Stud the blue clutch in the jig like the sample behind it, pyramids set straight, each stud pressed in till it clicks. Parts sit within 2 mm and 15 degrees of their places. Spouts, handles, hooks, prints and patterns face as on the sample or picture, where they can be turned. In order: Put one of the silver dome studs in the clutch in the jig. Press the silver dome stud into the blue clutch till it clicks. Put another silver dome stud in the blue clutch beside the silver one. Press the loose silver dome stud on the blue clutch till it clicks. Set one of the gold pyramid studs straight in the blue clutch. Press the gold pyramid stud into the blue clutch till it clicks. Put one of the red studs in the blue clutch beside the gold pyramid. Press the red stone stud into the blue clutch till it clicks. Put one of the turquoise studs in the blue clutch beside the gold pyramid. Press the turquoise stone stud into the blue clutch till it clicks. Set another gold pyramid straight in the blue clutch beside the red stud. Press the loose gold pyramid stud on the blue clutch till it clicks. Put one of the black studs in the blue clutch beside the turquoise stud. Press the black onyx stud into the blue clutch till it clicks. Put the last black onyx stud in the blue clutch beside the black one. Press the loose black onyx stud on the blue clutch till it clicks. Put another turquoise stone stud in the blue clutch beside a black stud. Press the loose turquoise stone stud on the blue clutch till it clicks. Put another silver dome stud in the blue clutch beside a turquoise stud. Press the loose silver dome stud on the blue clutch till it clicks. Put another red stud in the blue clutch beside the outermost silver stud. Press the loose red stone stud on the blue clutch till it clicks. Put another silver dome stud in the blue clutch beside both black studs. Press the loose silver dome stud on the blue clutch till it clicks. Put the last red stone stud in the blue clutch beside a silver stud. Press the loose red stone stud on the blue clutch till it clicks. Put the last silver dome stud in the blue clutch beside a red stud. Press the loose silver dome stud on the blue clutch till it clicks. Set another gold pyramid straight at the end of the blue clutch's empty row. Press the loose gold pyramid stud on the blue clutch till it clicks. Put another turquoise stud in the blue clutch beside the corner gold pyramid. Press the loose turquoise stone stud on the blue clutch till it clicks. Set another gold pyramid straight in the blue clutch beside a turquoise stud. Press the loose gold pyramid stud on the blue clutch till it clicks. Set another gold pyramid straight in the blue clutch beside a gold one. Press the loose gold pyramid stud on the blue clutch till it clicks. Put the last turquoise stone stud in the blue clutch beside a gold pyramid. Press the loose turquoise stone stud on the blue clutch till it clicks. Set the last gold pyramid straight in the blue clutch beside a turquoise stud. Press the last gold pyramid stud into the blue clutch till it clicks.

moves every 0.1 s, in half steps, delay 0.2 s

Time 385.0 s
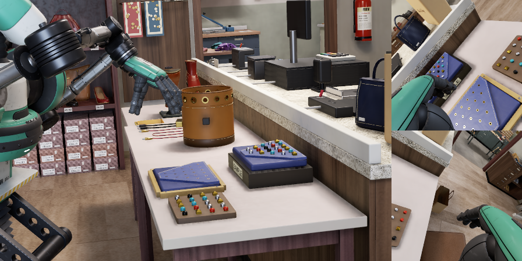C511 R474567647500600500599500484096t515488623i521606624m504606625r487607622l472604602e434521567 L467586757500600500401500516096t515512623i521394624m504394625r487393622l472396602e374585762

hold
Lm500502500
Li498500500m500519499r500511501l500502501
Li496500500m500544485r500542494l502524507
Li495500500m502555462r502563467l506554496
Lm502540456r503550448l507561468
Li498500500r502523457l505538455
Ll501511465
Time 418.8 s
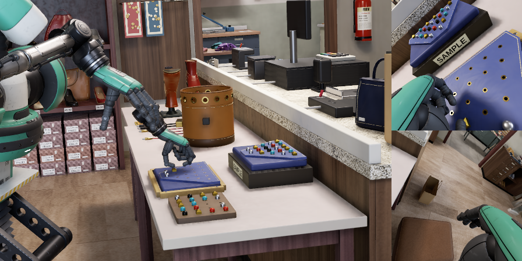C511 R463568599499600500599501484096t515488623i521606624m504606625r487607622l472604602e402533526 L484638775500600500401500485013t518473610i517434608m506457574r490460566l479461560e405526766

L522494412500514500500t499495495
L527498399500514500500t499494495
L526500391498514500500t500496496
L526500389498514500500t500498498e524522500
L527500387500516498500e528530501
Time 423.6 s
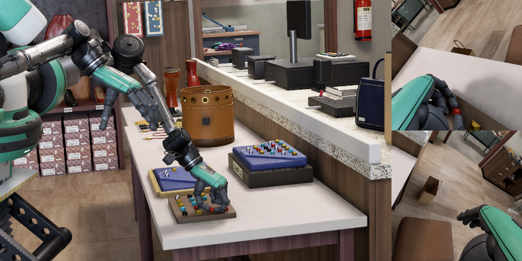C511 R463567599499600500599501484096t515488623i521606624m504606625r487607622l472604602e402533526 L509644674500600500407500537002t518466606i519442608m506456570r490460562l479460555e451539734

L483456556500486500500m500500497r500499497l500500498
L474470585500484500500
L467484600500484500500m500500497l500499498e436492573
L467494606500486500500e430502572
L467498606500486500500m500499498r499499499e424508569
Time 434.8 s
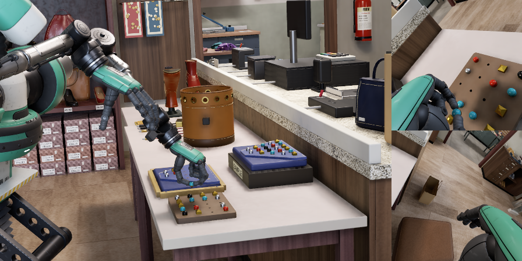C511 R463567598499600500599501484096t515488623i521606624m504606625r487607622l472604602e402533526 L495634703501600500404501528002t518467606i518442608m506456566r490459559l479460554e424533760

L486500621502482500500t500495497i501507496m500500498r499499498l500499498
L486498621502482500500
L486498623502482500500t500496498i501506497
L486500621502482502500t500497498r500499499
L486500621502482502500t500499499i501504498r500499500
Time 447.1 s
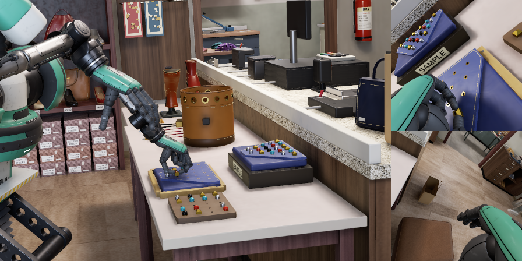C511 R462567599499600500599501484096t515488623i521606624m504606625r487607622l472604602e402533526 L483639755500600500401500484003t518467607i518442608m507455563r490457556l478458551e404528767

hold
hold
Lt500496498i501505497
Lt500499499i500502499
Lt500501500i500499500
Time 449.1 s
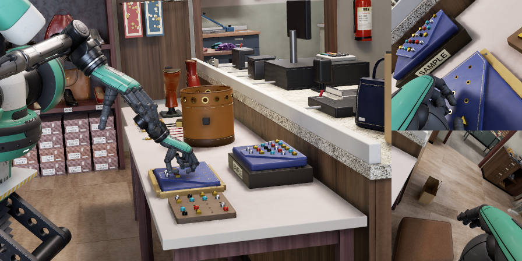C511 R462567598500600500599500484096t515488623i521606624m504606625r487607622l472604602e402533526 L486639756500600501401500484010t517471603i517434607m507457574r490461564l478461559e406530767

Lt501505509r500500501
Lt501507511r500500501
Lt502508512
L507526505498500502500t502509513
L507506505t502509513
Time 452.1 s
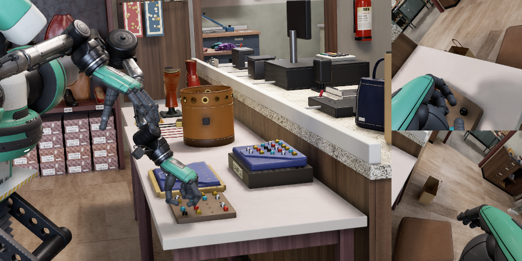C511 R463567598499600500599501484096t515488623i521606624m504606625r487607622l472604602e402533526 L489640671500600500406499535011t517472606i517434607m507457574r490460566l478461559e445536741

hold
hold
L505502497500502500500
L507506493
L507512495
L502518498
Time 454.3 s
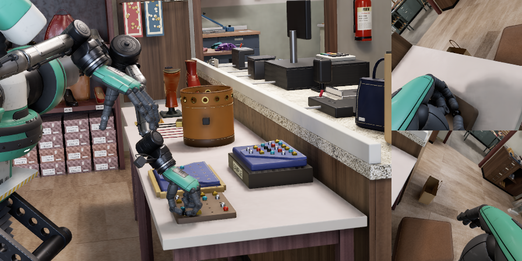C511 R463567599499600500599501484096t515488623i521606624m504606625r487607622l472604602e402533526 L490645670500600500407500537003t517467607i518442608m507457574r490460566l478461559e448539740

L500496500t500495498i501506497m500500497r500500497l501500497
L500488500t500496499i501505498m500500497r500500497l500500498
L499474504500498500500t500498499i501503499m500500497r500500497l500500498
L500456510500494500500i500503499m500500497r500500497l500500498
L501450531500490500500r500499498l500499498
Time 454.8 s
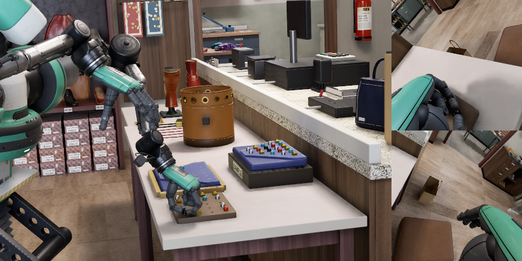C511 R463567599499600500599501484096t515488623i521606624m504606625r487607622l472604602e402533526 L490644670500600500407500537002t518466606i519442608m507457569r490460561l479461555e447539740

L500456563500488500500m500499499l500499499
L497470593500486500500
L496486609500484500500i501504498r499499500
L497496615500484500500t500497499i501505498m500500499r499499499e418508568
L497500617502484500500i501505497m500500498l500499499
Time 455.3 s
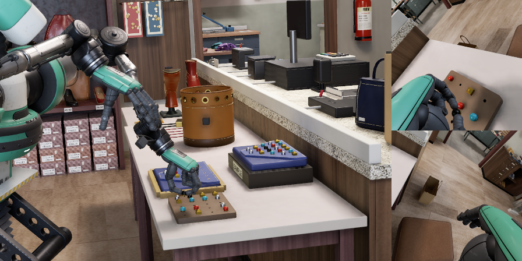C511 R463567599499600500599501484096t515488623i521606624m504606625r487607622l472604602e402533526 L490634685500600500404500528002t518466606i518442608m507456567r490459559l479460553e437533750

L499498615502484500500t500496498i501506497m500500497r500499498l500499498
L498500613502484500500t500495497m500499498e420512542
L498500611500486500500i501507496m500499498r500499498e442484521
L497500615502486500500r500499499e463456504
L498500621502484500500t500496498i501506497r500499499e477446494
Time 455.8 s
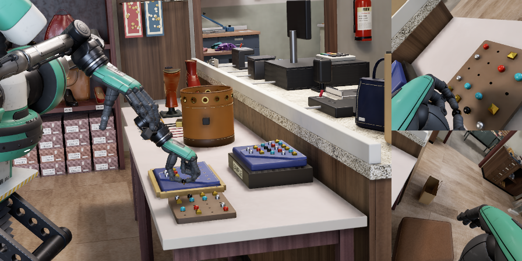C511 R462567599499600500599501484096t515488623i521606624m504606625r487607622l472604602e402533526 L489634714500600500401500514003t518466606i518442608m507455564r490458557l478459552e416537765

L498500623502482500500i501505497
L496500623502484500500i501506497
L497500621502484500500i501505497
L497500617500484502500t500497499
L498500611500484502500t500499499i501503498m500501501r500500501
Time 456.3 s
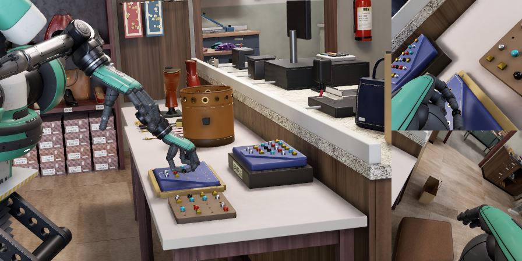C511 R463567599499600500599501484096t515488623i521606624m504606625r487607622l472604602e402533526 L489634744500600500400500501003t518466606i518442608m507455563r490457556l478459551e408526765

L498504599502484500500t500498499i501504498m500501502l501500501
L497514579502484500500m500501503r500501502
L498520552500486500500t499498499l500501501
L500520526500490500500
L501516508
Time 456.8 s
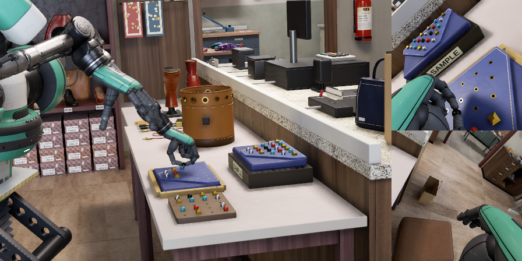C511 R463567599499600500599501484096t515488623i521606624m504606625r487607622l472604602e402533526 L488635767500600500401500489002t518466606i519442608m507456565r490458557l479459552e409524764

Lt500498499
hold
L500498500
hold
hold
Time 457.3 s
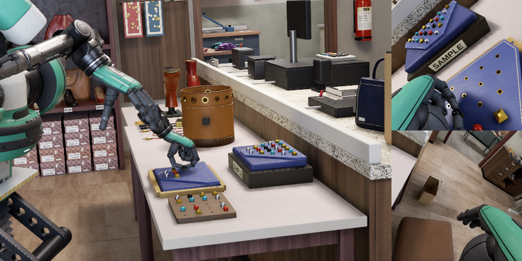C511 R463567599499600500599501484096t515488623i521606624m504606625r487607622l472604602e402532526 L488638771500600500401500484002t517466606i519442608m507456566r490458558l478459553e409527765

L498502500
L498506498
L498512498
L500514498
L500510500
L500504500
Lt500497499i501505497m500500499
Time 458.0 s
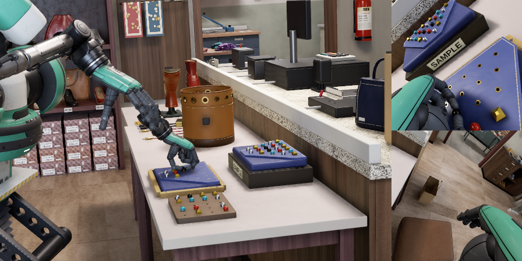C511 R462567599499600500599501484096t515488623i521606624m504606625r487607622l472604602e402532526 L488640771500600500401500484002t517466606i519442608m507456566r490458558l478459553e408529766

Lr500499499l501499500
Lm500499498l501499499
Lt500498499i500503498m500500499
L500500500t500499500i500501500m500500501r500501501l500501500
L500498500t500501500i500499500r500501501
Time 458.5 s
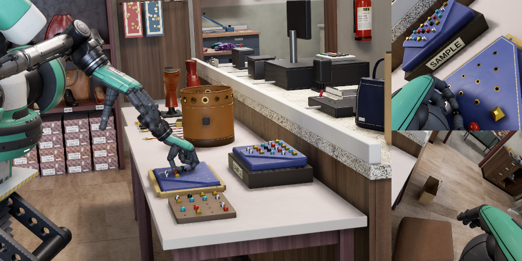C511 R462567599499600500599501484096t515488623i521606624m504606625r487607622l472604602e402532526 L488641771500600500401500484003t517467606i519442608m507456565r490457558l479459552e408530766

Lt500502500i500498500
Lt500503500i500497500
Lt500503500i500497500
L500496500t500504500i499494500m500501503r500500502l500500502
L500488500t500502500m500501505
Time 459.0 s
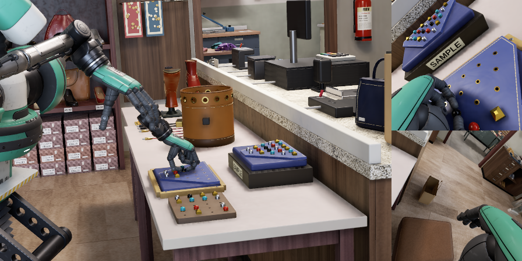C511 R463567599499600500599501484096t515488623i521606624m504606625r487607622l472604602e402533526 L488641771500600500401500484006t517469606i519440608m507456566r490458558l478460552e408530766

L502484502m500500506l500501505
L510484504m500500505r500500502
L515490505l501501504
L517498505m499500502r500500502l501500502
L513508504r500500502l501500502
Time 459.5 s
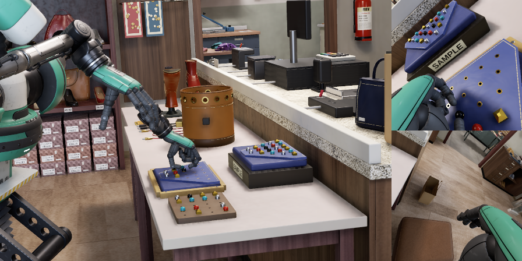C511 R462567599499600500599501484096t515488623i521606624m504606625r487607622l472604602e402532526 L488639771500600500401500484011t517472607i518434608m507457571r490458560l478461556e409527765

L508516503
L500526502r500500502
L496542499t500501501
L494548501
L497544504r500501501
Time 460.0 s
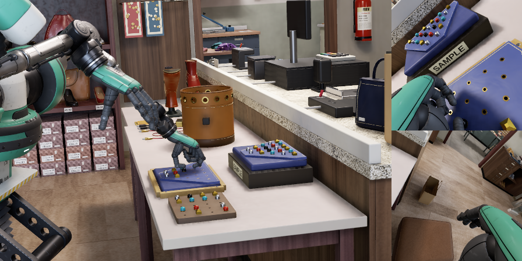C511 R462567598500600500599501484096t515488623i521606624m504606625r487607622l472604602e402532526 L492639772500600500401500484010t517470604i518434608m506457574r490458564l479461560e412528764

Lt501505507
Lt502506509
L499538504t502507511r500501501
Lt502507511
Lt502508512
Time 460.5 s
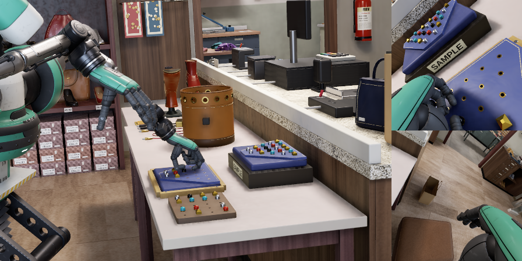C511 R461567598500600500599500484096t515488623i521606624m504606625r487607622l472604602e402533526 L491641771500600500401500484008t516469599i518434608m506457574r490459565l479461560e412530765

L499538504t502509512
L501522504
L501502504t502510512
L500492502500504500500
L497486495500508498500t503510508
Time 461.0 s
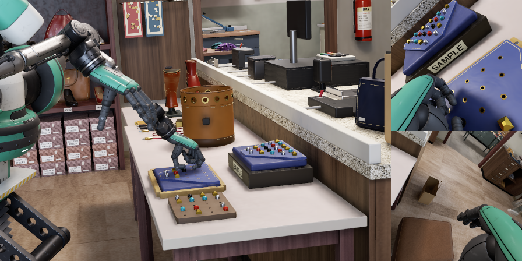C511 R462567598500600500599500484096t515488623i521606624m504606625r487607622l472604602e402533526 L492640771500600500401500485010t516470603i518434608m506457574r490460566l479461560e413529764

L496484477500514498500
L497486455500516498500t501506502
L501490429500518500500t500499498
L503496409500520500500t498493494
L504500399500520500500t498493494
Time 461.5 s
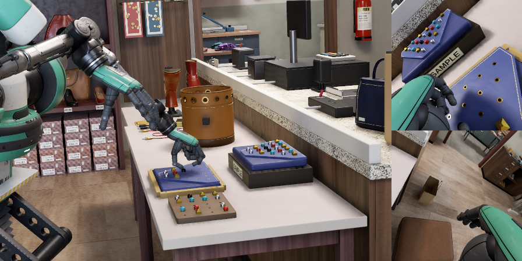C511 R462567599499600500599501484096t515488623i521606624m504606625r487607622l472604602e402533526 L492636768500600500400500493020t519480613i518434608m506457574r490460566l479461560e413524763

L503500397498520500500t499495496
L501500397498520500500e512508498
L501500395500520500500
L503500393500520500500
L503500395500520500500
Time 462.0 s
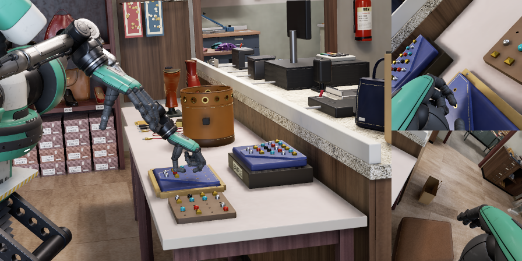C511 R462567599499600500599501484096t515488623i521606624m504606625r487607622l472604602e402532526 L493635743500600500400500510012t517472607i518434608m506457574r490460566l479461560e413526763

L502502399498520500500
L501506407498520500500
L502514425498520500500
L501524445500518500500
L501524470498514500500
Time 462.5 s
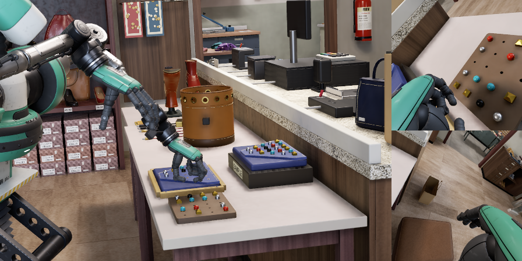C511 R462567599499600500599501484096t515488623i521606624m504606625r487607622l472604602e402533526 L493636717500600500404500527012t518472607i518434608m506457574r490460566l479461560e420531761

L500520490498508500500
L500510500
hold
L500500500
hold
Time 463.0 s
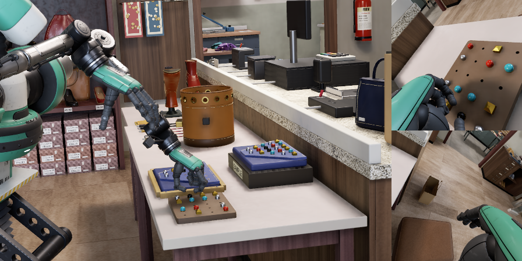C511 R463567599499600500599501484096t515488623i521606624m504606625r487607622l472604602e402533526 L493641710500600500407500537012t518472607i518434608m506457574r490460566l479461560e425535760

hold
L500512502
L499522504
L497524504
L500516502
hold
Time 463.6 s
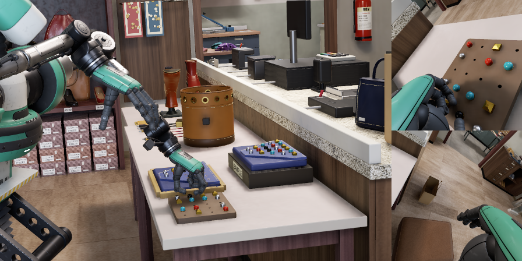C511 R462567599499600500599501484096t515488623i521606624m504606625r487607622l472604602e402533526 L493643710500600500407500537012t518472607i518434608m506457574r490460566l479461560e425537760

hold
hold
Lt500497500i500505500
L500500500500502500500
Li501505500
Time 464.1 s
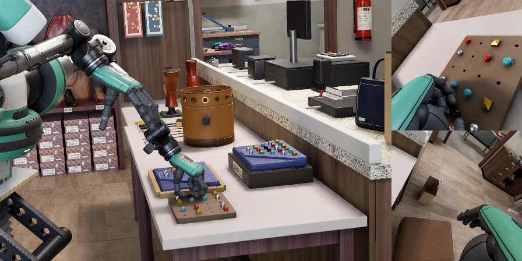C511 R462567599499600500599501484096t515488623i521606624m504606625r487607622l472604602e402533526 L493645710500600500407500537012t518472607i518434608m506457574r490460566l479461560e425539761

Lt500497500i501505500
Li501505500
Lt500497500i500505500
Lt500500499i500501500
Lt500499498i500502498r500500499l500500499
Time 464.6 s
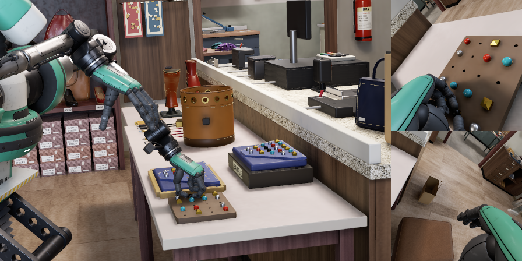C511 R463567599499600500599501484096t515488623i521606624m504606625r487607622l472604602e402533526 L494645710500600500407500537003t517468607i519442608m506457574r490460566l479461560e425539760

Lt501496497i501504497m500500497r500500497l500500497
Lt501495497i501505497
L500496500m501500497r500500497l501500497
L500488500t500495498i501507497m501500497r500500497l501499497
L499474504500496500500m500500497
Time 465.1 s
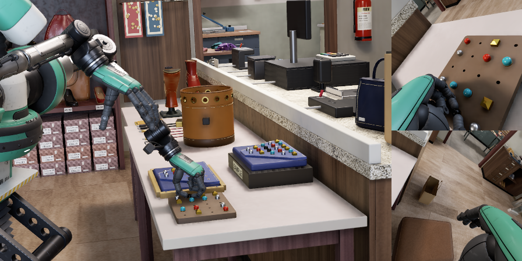C511 R463567599499600500599501484096t515488623i521606624m504606625r487607622l472604602e402533526 L493645710500600500407500537002t518467606i519442607m506457571r491460563l479461557e425539760

L499458508500490500500t500496498i501506497m500500497r500500497l500500498e488464498
L497450530500484500500t500497499i501505498m500500497r500500497l500500498e473456504
L496456562502478500500t500497498m500500497l500500498
L493470590502474500500t500496498i501506497m500500497r499499498l500499498
L491486606500474500500t500495497
